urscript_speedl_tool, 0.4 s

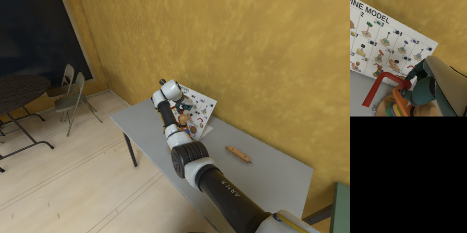R 38 467 641, -11 98 15, 79 0 61, 9, tips 15 30 124, 17 62 126, 6 45 63, -10 42 56, -22 42 51. Base. Camera 722, 0 63 78, 100 0 0

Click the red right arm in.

speedl(in_tool([0.001, 0.001, -0.007, 0.00, 0.00, 0.00]), a=5)
rq_move(255)
set_thumb([0.000, 0.000, 0.000])
set_index([0.000, 0.000, 0.000])
set_middle([0.000, 0.000, 0.000])
set_ring([0.000, 0.000, 0.000])
set_little([0.000, 0.000, 0.000])
set_base([0.000, 0.000, 0.000])
